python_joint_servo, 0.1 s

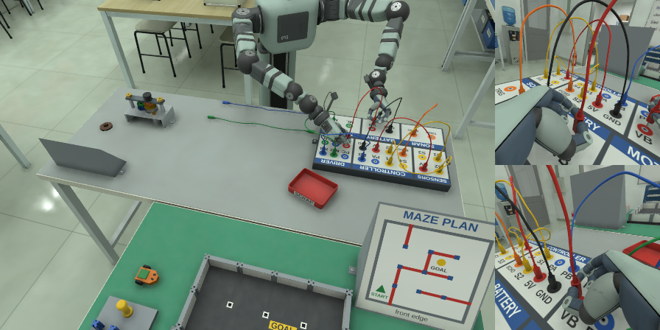R joints 85 15 79 59 15 10 -16, 718 33 71, 21 79 -58, 97 -25 0, 2, tips 14 28 90, 15 48 91, 5 38 53, -8 36 47. L joints 106 41 42 95 -6 27 1, 662 154 75, 45 -72 -53, -87 -50 -5, 2, tips 14 -28 90, 15 -48 91, 5 -38 52, -8 -36 47. Torso joints 647. Base. Camera 1534 -507 925, -68 12 -73, 23 97 -5
right.servo_j([1.486, 0.266, 1.371, 1.034, 0.257, 0.168, -0.274])
right.gripper.move(0.002)
right.move_thumb(0.014, 0.028, 0.090)
right.move_index(0.015, 0.048, 0.091)
right.move_middle(0.005, 0.038, 0.053)
right.move_ring(-0.008, 0.036, 0.047)
left.servo_j([1.848, 0.708, 0.736, 1.653, -0.113, 0.474, 0.015])
left.gripper.move(0.002)
left.move_thumb(0.014, -0.028, 0.090)
left.move_index(0.015, -0.048, 0.091)
left.move_middle(0.005, -0.038, 0.052)
left.move_ring(-0.008, -0.036, 0.047)
torso.move(0.647)
base.move(0.000, 0.000, 0.000)

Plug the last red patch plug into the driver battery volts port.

right.servo_j([1.474, 0.272, 1.365, 1.040, 0.226, 0.178, -0.288])
right.gripper.move(0.000)
right.move_thumb(0.015, 0.034, 0.087)
right.move_index(0.016, 0.041, 0.087)
left.servo_j([1.845, 0.706, 0.734, 1.645, -0.098, 0.461, 0.025])
left.gripper.move(0.000)
left.move_thumb(0.015, -0.035, 0.087)
left.move_index(0.016, -0.042, 0.088)
